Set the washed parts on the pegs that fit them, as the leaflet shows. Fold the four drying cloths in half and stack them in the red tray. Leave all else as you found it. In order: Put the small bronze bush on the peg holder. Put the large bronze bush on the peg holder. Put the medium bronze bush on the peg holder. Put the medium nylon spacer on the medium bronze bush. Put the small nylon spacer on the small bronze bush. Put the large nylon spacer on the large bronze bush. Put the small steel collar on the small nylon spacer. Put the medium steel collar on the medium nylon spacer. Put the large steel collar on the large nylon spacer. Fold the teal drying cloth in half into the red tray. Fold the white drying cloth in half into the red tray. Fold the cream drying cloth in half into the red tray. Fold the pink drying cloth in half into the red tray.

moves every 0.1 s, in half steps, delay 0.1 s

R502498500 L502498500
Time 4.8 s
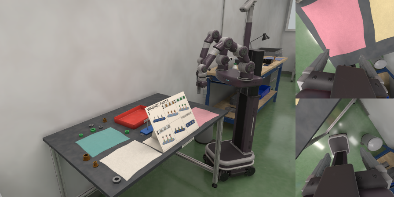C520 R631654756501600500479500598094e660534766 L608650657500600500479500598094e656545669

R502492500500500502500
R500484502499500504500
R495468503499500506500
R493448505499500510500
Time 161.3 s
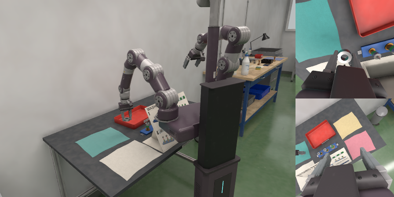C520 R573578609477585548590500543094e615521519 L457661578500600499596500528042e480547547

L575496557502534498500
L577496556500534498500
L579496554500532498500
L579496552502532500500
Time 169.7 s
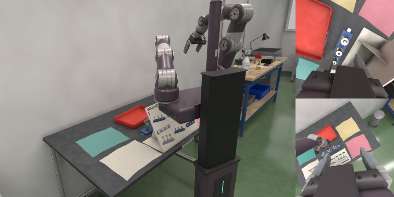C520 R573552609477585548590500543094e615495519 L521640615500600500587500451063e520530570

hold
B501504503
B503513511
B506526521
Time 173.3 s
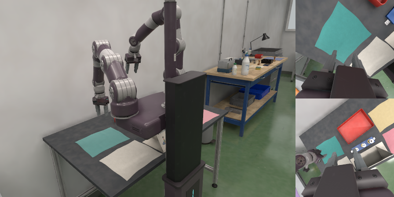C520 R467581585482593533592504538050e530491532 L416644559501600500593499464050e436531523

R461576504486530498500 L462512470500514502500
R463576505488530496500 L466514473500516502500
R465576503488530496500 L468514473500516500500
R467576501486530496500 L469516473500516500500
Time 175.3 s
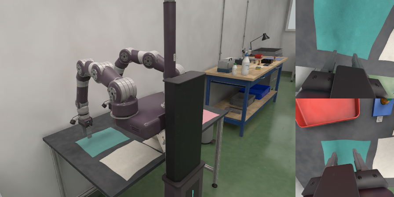C520 R437667582502600503578500437050e467547564 L392673542501600500571499429050e415554518

R485566494495522505500 L495528495500508500500
R489546494497516504500 L497518495500506500500
R492526497499510504500 L499512496
R498510500499506504500
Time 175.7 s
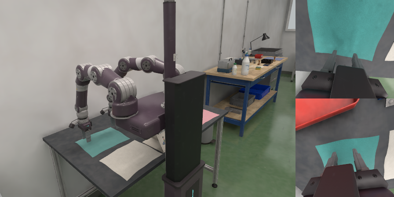C520 R433679581501600500568500427050e464560565 L390679542501600500567499426050e413560518

R502502500500502502500
hold
hold
hold
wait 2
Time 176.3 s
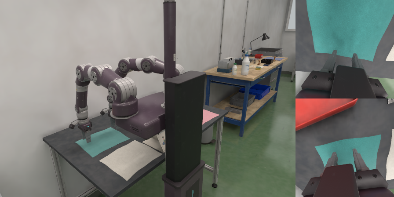C520 R433680581500600500567500426050e464562565 L390679541500600500567500426050e413560518

R500496500
hold
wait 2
R505506497 L502506498
R505516495 L500514498
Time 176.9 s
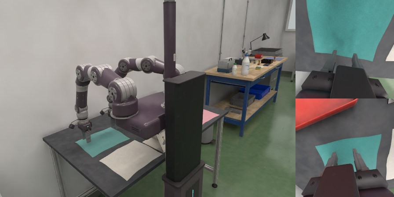C520 R433680581500600500567500426050e464562565 L390679541500600500567500426050e413560518

R505524493500498498500 L501522496
R505528491 L501526496500498502500
R505528493 L501528496
R507528493500498500500 L501526496
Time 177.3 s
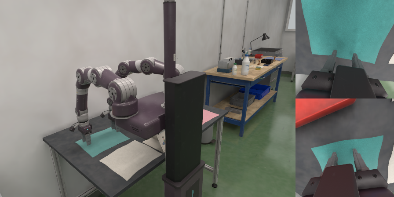C520 R434685580501600500568499426050e464566564 L390684541500600499568500426050e412565518

R505524497 L501522496
R505522497 L502520498
R502516498500500500500 L502516500
R502512498 L502512500
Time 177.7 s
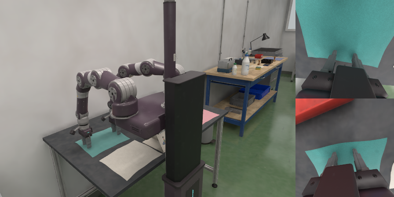C520 R434691579501600500568499427050e463571564 L390690541500600500568500426050e412570518

R502506500 L502508498
R502504500 L502504498
R502504500 L502504498
R502506500
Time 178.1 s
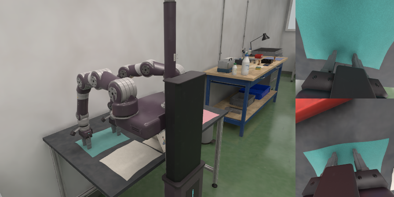C520 R434692579501600500568499427050e463573564 L390691541500600500568500426050e412572518

L502504498500500500500
hold
hold
R502506500500500500497 L502504498500500500497
L502504498500500500508
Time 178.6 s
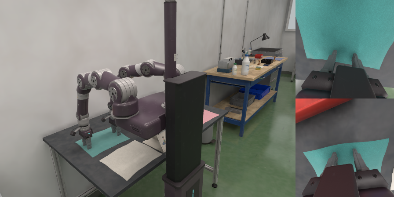C520 R434692579501600500568499427050e463573564 L390691541499600500568501426050e412572518

R502506500500500500497 L502504498500500500508
hold
R502506498500500500497 L502504498500500500508
hold
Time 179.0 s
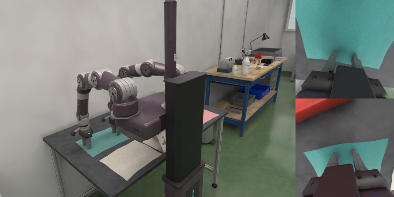C520 R434692579501600500568499427045e463574564 L390691541499600500568501426047e412572518

R502506498500500500497 L502504498500500500508
hold
R502506498500500500497 L502504498500500500508
hold
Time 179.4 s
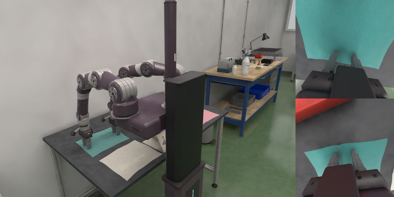C520 R434692579501600500568499427041e463574564 L390691541499600500568501426044e412572518

R504506499500500500497 L502504500500500500508
hold
R502506498500500500497 L502504498500500500508
hold
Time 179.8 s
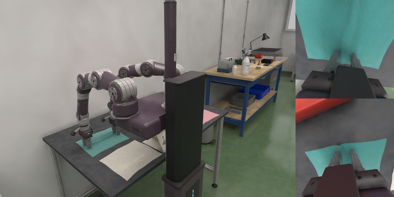C520 R434692579501600500568499427036e463573564 L390691541499600500568500426042e412572518

R502506500500500500497 L502504498500500500508
hold
R504506499500500500497 L500504500500500500508
hold
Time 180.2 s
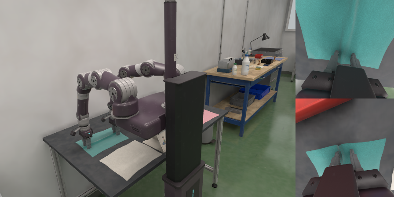C520 R434692579501600500568499427032e463574564 L390691541499600500568501426039e412572518

R504506499500500500497 L502504498500500500508
hold
R502506500500500500497 L502504498500500500508
hold
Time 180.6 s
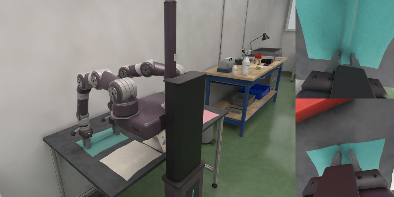C520 R434692579501600500568499427027e463573564 L390691541499600500567501426036e412572518

R502506498500500500497 L502504498500500500508
hold
R504506499500500500497 L502504500500500500508
hold
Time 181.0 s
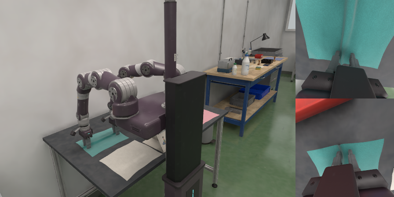C520 R434692579501600500568499427023e463574564 L390691541499600500567501426034e412572518

R504506499500502500497 L502504498500500500508
hold
R502506500500500500497 L502504498500500500508
hold
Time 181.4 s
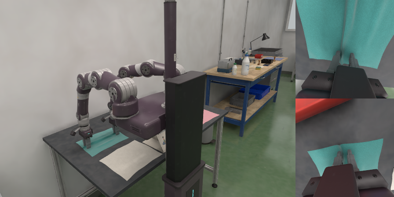C520 R434692579501600500568499426019e463573564 L390691541499600500567501426031e412572518

L500504498500500500508
R504506499500500500497
L502504500500500500508
R504506499500500500497
